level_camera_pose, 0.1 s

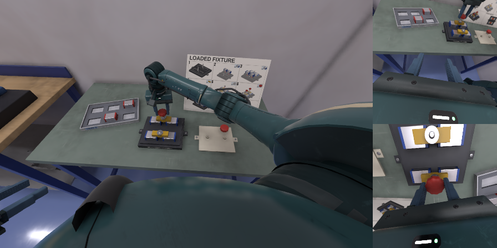R -117 466 468, 0 100 0, -99 0 -11, 43. L -395 369 96, 23 56 80, 96 0 -28, 54. Base. Head -26 50. Camera 570, 0 76 65, 100 0 0
R471616367500600500401500489043 L401592274523556580596500472054 B500500500 E500500

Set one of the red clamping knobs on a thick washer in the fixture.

R471618367500600500401500489030
